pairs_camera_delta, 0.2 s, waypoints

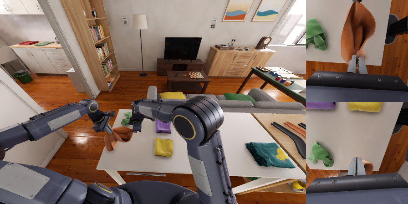R -111 183 655, -21 73 65, 8 68 -73, 2. L -272 185 649, 21 74 64, -4 66 -75, 6. Base. Camera 1596, 0 -75 -66

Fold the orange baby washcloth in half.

R: position x=+5 y=-1 z=-2 rotation rx=+0.0 ry=+0.1 rz=+0.4 grip=-2 | L: position x=-1 y=-2 z=-1 grip=+1
